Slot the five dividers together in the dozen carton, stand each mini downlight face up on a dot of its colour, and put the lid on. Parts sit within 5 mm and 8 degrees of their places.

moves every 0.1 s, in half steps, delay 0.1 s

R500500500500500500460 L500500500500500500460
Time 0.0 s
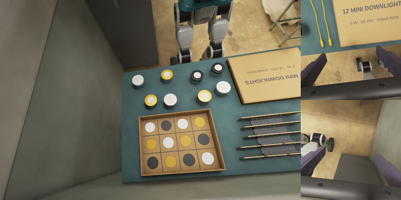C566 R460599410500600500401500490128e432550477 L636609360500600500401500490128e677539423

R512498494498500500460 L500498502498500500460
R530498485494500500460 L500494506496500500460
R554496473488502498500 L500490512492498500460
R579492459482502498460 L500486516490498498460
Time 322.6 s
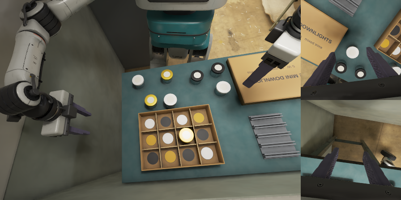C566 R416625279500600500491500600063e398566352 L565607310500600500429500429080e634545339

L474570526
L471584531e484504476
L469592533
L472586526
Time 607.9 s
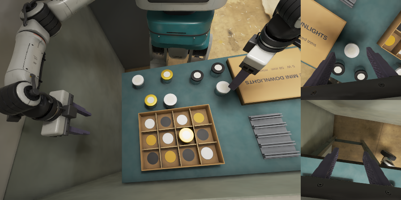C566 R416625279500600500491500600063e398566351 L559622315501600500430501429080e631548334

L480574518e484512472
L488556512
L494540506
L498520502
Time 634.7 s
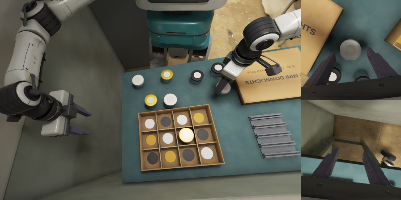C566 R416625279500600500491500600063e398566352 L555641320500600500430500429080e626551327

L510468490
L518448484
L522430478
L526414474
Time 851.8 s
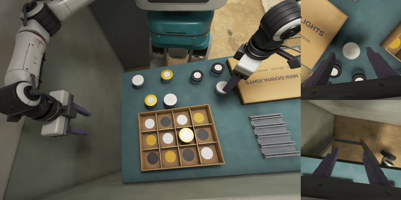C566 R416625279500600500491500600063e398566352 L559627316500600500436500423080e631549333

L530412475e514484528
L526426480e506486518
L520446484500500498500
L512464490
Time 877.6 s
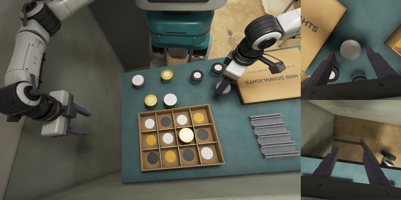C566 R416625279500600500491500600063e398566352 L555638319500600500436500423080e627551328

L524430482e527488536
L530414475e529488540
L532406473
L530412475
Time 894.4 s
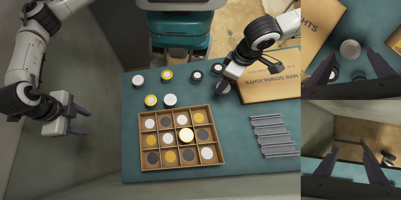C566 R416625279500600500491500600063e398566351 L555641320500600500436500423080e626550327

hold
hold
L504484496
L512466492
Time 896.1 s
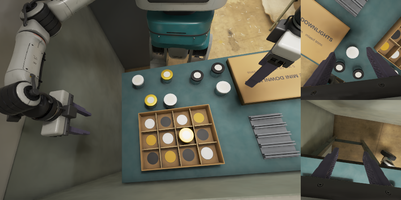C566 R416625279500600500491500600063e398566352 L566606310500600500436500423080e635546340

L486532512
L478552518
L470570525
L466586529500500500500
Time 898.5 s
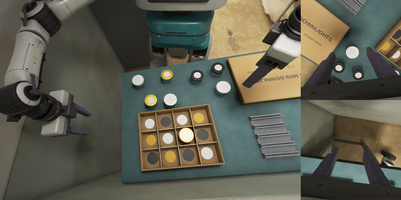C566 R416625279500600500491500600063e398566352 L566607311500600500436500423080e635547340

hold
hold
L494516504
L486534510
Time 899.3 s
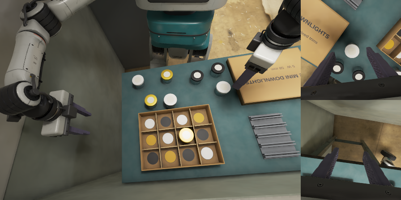C566 R416625279500600500491500600063e398566351 L561619315501600500436500423080e633547337

L470586525
L478574518
L488556510
L494538504
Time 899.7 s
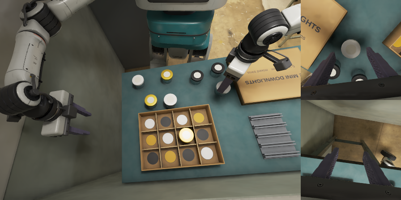C566 R416625279500600500491500600063e398566351 L555637320501600500436501423080e627550329

L498520502
L500506500
hold
hold
L506484496
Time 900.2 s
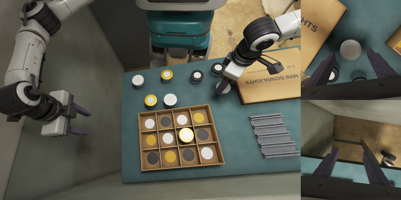C566 R416625279500600500491500600063e398566352 L555641320500600500436500423080e626552327

L512466490e512484520
L518446484
L522430482
L528414478
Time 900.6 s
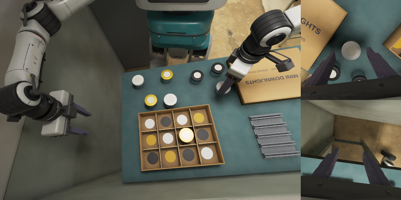C566 R416625279500600500491500600063e398566352 L557634318500600500436500423080e629549331

L532406473
L530412475
L526426480
L520446484e502484512
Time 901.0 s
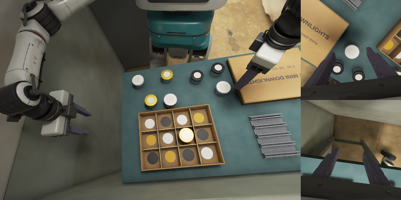C566 R416625279500600500491500600063e398566352 L563615313500600500436499423080e634548339

L512464490
L506482496
L502494498
hold
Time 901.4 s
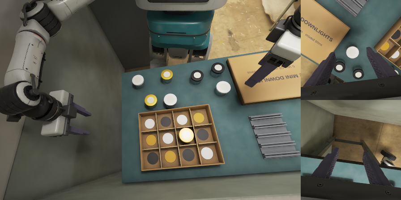C566 R416625279500600500491500600063e398566352 L566606310500600500436500423080e635546341

hold
L494516504
L486534510
L478554518
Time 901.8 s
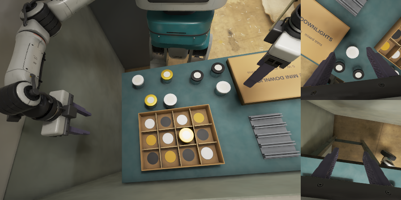C566 R416625279500600500491500600063e398566352 L566608311500600500436500423080e635546340

L470570525
L466584529
L464592529e477506464
L470586525e473506464
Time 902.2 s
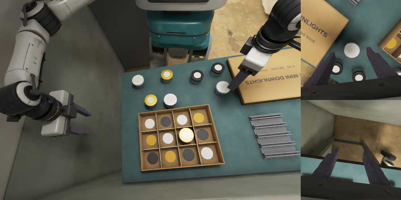C566 R416625279500600500491500600063e398566352 L559624316501600500436501423080e632548335

L478574518e477512468
L488556510e484514478
L494538504
L498520502
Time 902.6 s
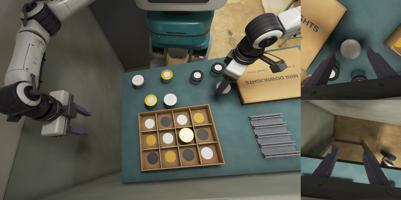C566 R416625279500600500491500600063e398566351 L555639320501600500436500423080e626549328

hold
hold
hold
L504484496
L510466490
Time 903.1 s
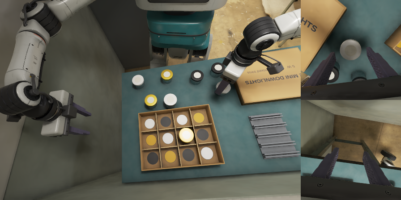C566 R416625279500600500491500600063e398566351 L555641320500600500436500423080e626550327

L518446484
L524430480
L530414475
L532406473e523484536
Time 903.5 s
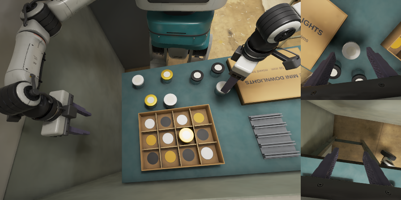C566 R416625279500600500491500600063e398566351 L558630317500600500436500423080e631549333

L530412477e514484528
L526426480e506486518
L518446484
L512462490
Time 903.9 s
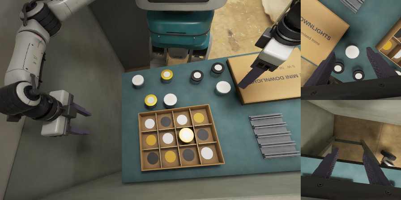C566 R416625279500600500491500600063e398566352 L565611312500600500436500423080e635547340

L506482496
L502496498
hold
hold
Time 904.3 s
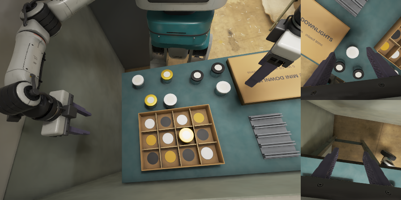C566 R416625279500600500491500600063e398566352 L566606310500600500436500423080e635546340

L494516504
L486532510
L478552518
L470570525
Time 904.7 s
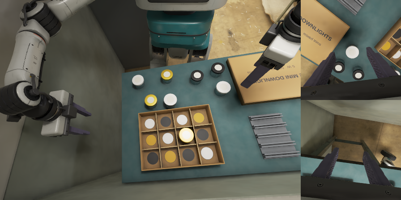C566 R416625279500600500491500600063e398566352 L564611312500600500436500423080e634546339

L466586529e482504472
L466592529e477504466
L472584524e475510464
L478574518e475514466
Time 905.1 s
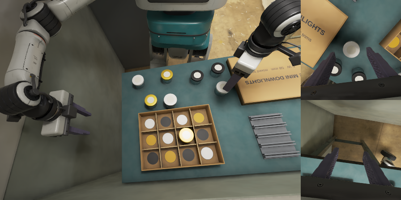C566 R416625279500600500491500600063e398566351 L557629318501600500436501423080e630547333

L486556510
L494538504
L498520502
L500506500
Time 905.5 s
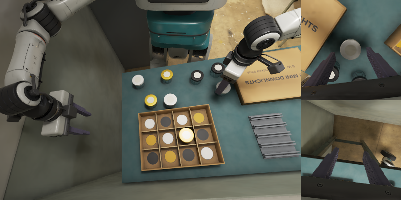C566 R416625279500600500491500600063e398566351 L555641320501600500436500423080e626550327

hold
hold
L506484496
L510466492
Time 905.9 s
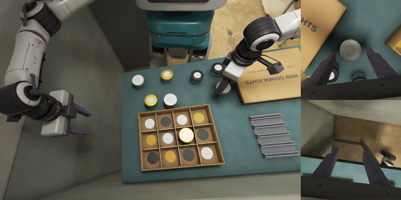C566 R416625279500600500491500600063e398566352 L555640320500600500436500423080e626550327

L516446486
L524430480
L530414475e527486540
L532406473e523482538
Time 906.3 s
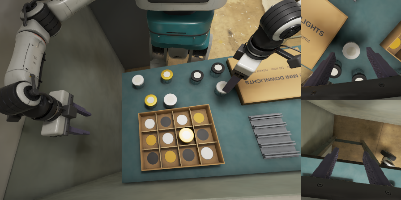C566 R416625279500600500491500600063e398566352 L559627316500600500436500423080e631549333

L530412475
L526426480
L518446484
L512464490
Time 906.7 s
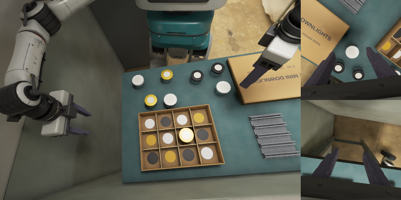C566 R416625279500600500491500600063e398566352 L565609311500600500436500423080e635547340

L506482494
hold
L500500500
hold
L498502502
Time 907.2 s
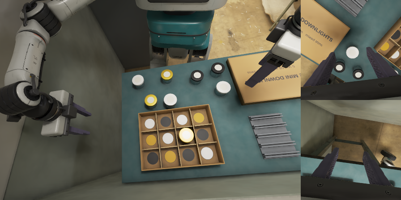C566 R416625279500600500491500600063e398566352 L566606310500600500436500423080e635546340

L494516506
L488532510
L478552516
L470570525e488502480
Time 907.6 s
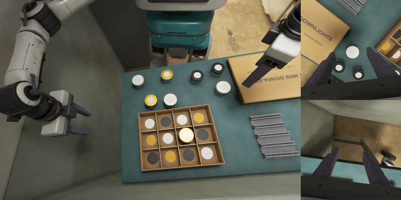C566 R416625279500600500491500600063e398566352 L565609311500600500436500423080e634546339

L466586529e482502472
L464592529e477504464
L470586525
L478574518
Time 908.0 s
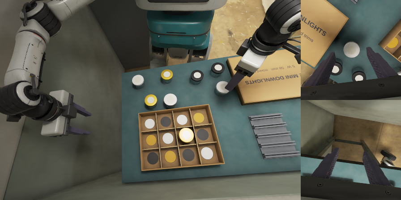C566 R416625279500600500491500600063e398566352 L558627317501600500436500423080e630547333

L488556510
L496538504
L498520502
hold
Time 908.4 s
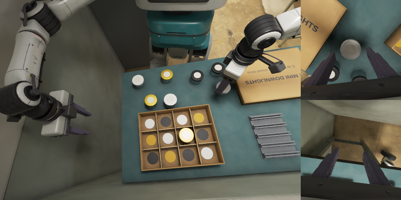C566 R416625279500600500491500600063e398566351 L555640320501600500436500423080e626550327

hold
hold
L506484496
L512466490
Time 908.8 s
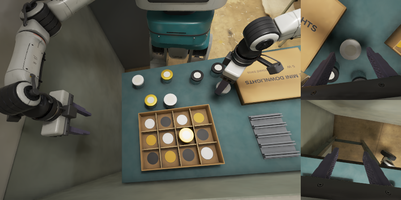C566 R416625279500600500491500600063e398566352 L555641320500600500436500423080e626550327

L518446484
L524430480
L528414476
L532406473
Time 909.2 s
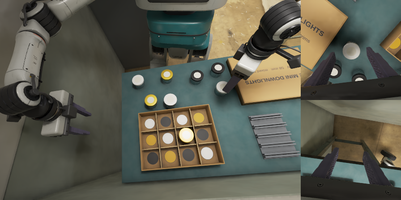C566 R416625279500600500491500600063e398566352 L559627316500600500436500423080e631549333

L530412475
L526424480
L518444486
L512464490
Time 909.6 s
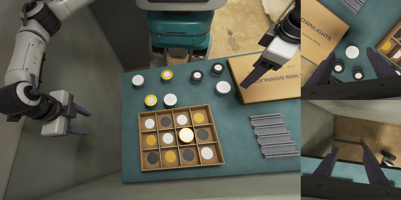C566 R416625279500600500491500600063e398566352 L565609311500600500436500423080e635548339

L506484494
L502494498500500500500
L500500500
hold
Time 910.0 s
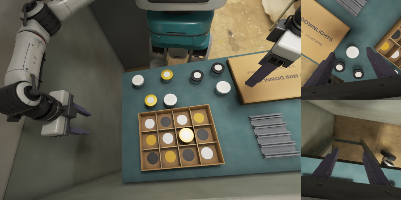C566 R416625279500600500491500600063e398566352 L566606310500600500436500423080e635547340

hold
hold
L494514504
L486532510e498498496
L478554518e492498490
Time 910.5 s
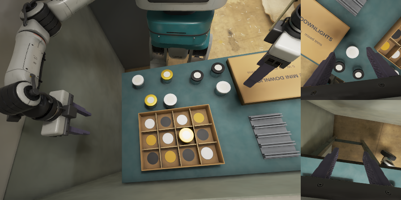C566 R416625279500600500491500600063e398566352 L565608311500600500436500423080e635547340

L470570525
L466584529
L466592529
L472586524
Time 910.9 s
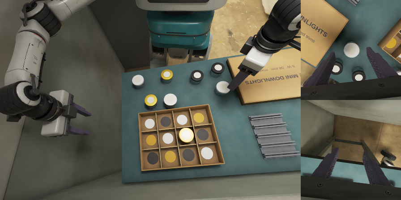C566 R416625279500600500491500600063e398566351 L559624316500600500436500423080e632548335

L478574518e477510468
L488556510
L494538504
L498520502
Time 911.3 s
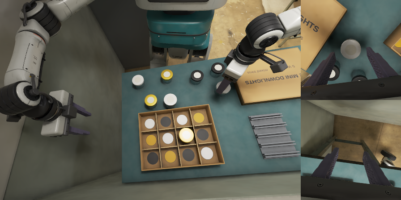C566 R416625279500600500491500600063e398566351 L555639320500600500436500423080e627550328

L500506500
hold
hold
hold
L504484496
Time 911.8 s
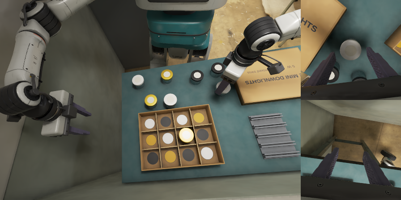C566 R416625279500600500491500600063e398566352 L555641320500600500436500423080e627551327

L510466490
L518446486
L524430482
L530416475
